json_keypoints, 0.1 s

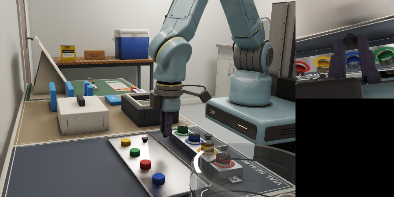R 499 243 64, 1 -1 -100, 0 -100 1, 16. Camera 778 872 308, -33 -91 -23, -94 34 1
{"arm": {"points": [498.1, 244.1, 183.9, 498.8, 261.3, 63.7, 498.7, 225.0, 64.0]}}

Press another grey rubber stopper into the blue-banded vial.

{"arm": {"points": [452.4, 248.4, 204.9, 452.6, 257.6, 84.8, 452.5, 237.4, 85.0]}}
